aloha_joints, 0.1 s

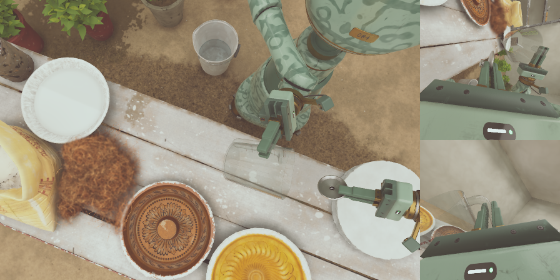R joints 3 10 -40 99 60 61 28, 474 -126 405, 93 -16 34, -38 -50 78, 9. L joints 22 13 -7 79 105 -97 19, 485 112 297, 16 -87 -46, -35 -49 80, 6. Torso joints 531. Camera 546 -216 890, -10 -4 -99, -36 93 0
[0.383, 0.230, -0.129, 1.386, 1.826, -1.694, 0.324, 0.05, 0.050, 0.175, -0.696, 1.733, 1.052, 1.058, 0.494, 0.08, 0.531]

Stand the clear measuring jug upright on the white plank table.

[0.382, 0.222, -0.166, 1.418, 1.681, -1.698, 0.303, 0.00, 0.035, 0.186, -0.684, 1.664, 0.998, 1.180, 0.645, 0.00, 0.531]
